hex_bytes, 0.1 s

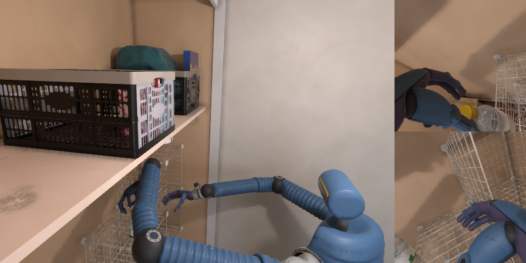R -142 764 1256, -71 38 -60, -65 0 76, 100, tips 15 -16 141, 23 99 142, 6 99 142, -10 100 137. L -308 690 1106, 1 100 0, 86 -1 52, 76, tips 15 4 142, 24 -87 143, 6 -87 142, -9 -31 70. Camera 1979, 1 25 97, 100 -2 0

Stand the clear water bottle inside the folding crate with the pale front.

7FF8007FE8008008002208008008008008008008008008008008008007FF80480480B88B7FE5EB8027DD80A8008298008008257FF800800800
